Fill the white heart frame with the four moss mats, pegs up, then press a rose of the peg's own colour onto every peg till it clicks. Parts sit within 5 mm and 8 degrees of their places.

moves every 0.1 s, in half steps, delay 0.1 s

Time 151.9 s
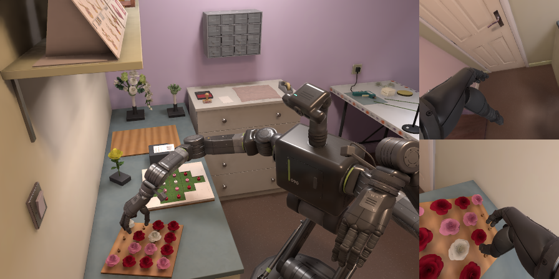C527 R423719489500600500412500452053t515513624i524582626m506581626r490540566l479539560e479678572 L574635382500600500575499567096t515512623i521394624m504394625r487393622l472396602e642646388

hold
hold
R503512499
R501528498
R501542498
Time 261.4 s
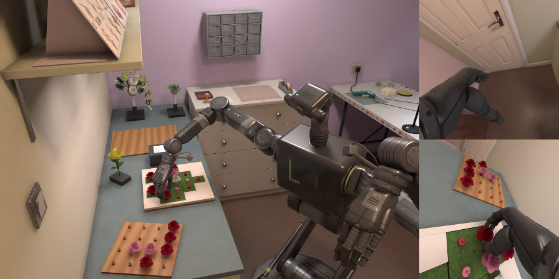C527 R443726549498600499453498412034t515520624i524569625m506571625r490541558l479541552e508652617 L576635382500600500575500567096t515512623i521394624m504394625r487393622l472396602e641647388

R502526501t503531491m500486495r500501499l500501499
R502518501t502527493i499487497m500487496
R502510501t502525494i499488497m500488497r500501499
R502504501t502523494i498489497m500489497r499501499
R502496501t502522495i498490498m500490497
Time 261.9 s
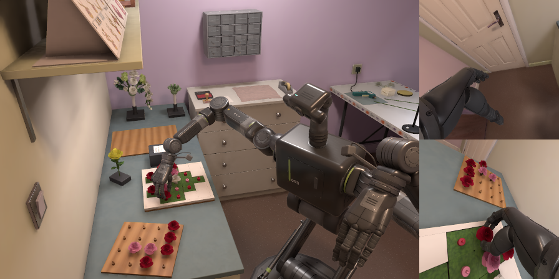C527 R443726549500600500453499412034t515521624i524569625m506571625r490542556l478542551e509652617 L575635382500600500575500567096t515512623i521394624m504394625r487393622l472396602e641647388

R502490501t502521496
R500488500t501520496
Rt501519496
hold
R503498499
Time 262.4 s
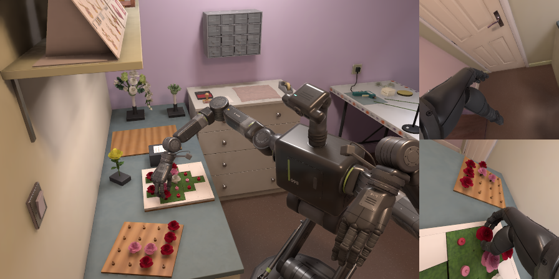C527 R443725549500600500453500412034t515521625i524569626m506571625r489543556l478542551e509651617 L574635382500600500575500567096t515512623i521394624m504394625r487393622l472396602e641647388

Rt501516497i499492498m500492498
R503500499t501510498i499495498m500495498r500500501
R502504501t501509499i499496499m500496499r500500502l501499502
R502506501t500505499i500498499m500498499r500500501l500500501
Rt500501500i500500501m500499500r500500499l500500499
Rt500499500i500501500m500501500
Rt500499500i500501500m500502500l500500499
Rt500498500i500502500m500502500
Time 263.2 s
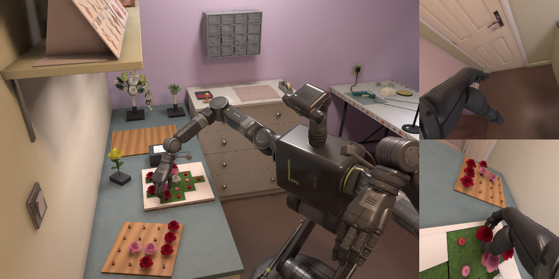C527 R443725549500600500453500412038t515519625i524571626m506572626r490542556l478542551e509651617 L574635382500600500575500567096t515512623i521394624m504394625r487393622l472396602e641647388

Rt500497500i500503500m500503500
Rt500493500i499510500m500508500r500499503l501498502
R501498498i499510500r500499504l501498505
Rt500497500i500506500r501497505l501499504
Rr500499506
Ri500499500l500500502
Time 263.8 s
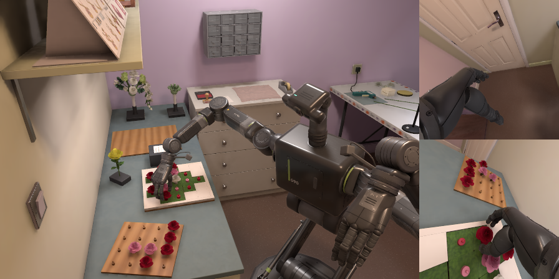C527 R443726549500600500453500412054t515512625i524582626m506581626r490540561l478540555e509652617 L574635382500600500575500567096t515512623i521394624m504394625r487393622l472396602e641647388

Rr500501503
R502488501r500500502l500500502
R502468501
R504446488500502500500r500500501l501500502
R506426467500506500500
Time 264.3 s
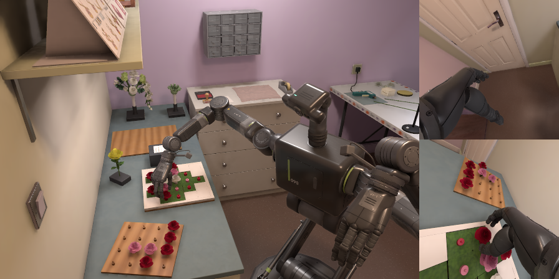C527 R443722549500600500453500412053t515512625i524581626m506581626r490540566l478540558e509651618 L574635382500600500575500567096t515512623i521394624m504394625r487393622l472396602e641647388

R511436438500508500500
R514462406500510500500l500499501
R518490385500512500500
R518500381500512500500
R517498380500512500500
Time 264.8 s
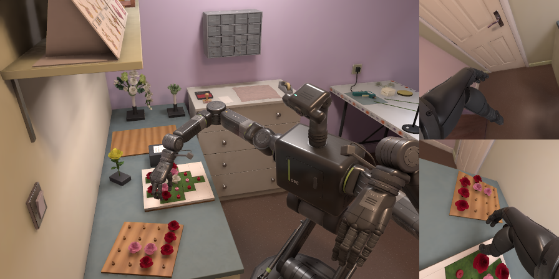C527 R446712529500600500446500416053t515512625i524581626m506581626r490540566l478539560e504655614 L574635382500600500575500567096t515512623i521394624m504394625r487393622l472396602e641647388

R518496382499512502500
R518496381499514502500e438578412
R518498381500514500500
R518498381500512500500
R520500382500512500500
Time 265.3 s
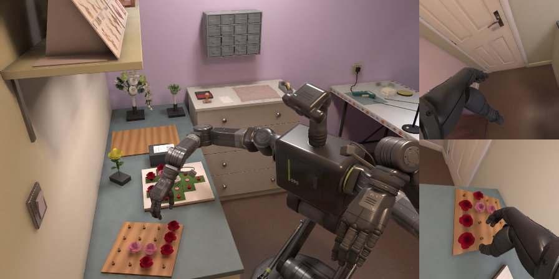C527 R449712499500600500437500422053t515512625i524581626m506581626r490540566l478539560e488675595 L574635382500600500575500567096t515512623i521394624m504394625r487393622l472396602e641646388

R518502385499512502500
R519508388499512502500
R515524408499510502500
R511540445500506500500
R504540480500504500500
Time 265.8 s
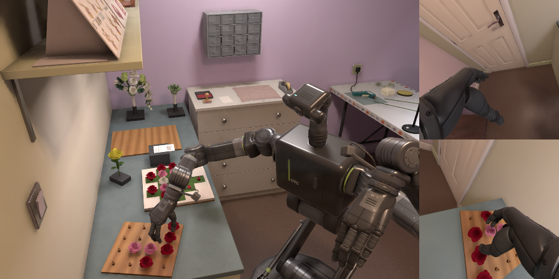C527 R453716472500600500430500429053t515512625i524581626m506581626r490540566l478539560e480687567 L574635382500600500575500567096t515512623i521394624m504394625r487393622l472396602e641646388

hold
hold
R501498503
hold
hold
hold
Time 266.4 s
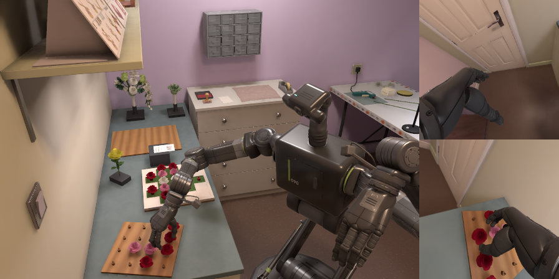C527 R453720471500600500429500429053t515512625i524581626m506581626r490540566l478539560e480690565 L575635382500600500575500567096t515512623i521394624m504394625r487393622l472396602e641646388

R501498503
hold
R501498503
R501498503
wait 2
R502512501
R503528499
R503538499
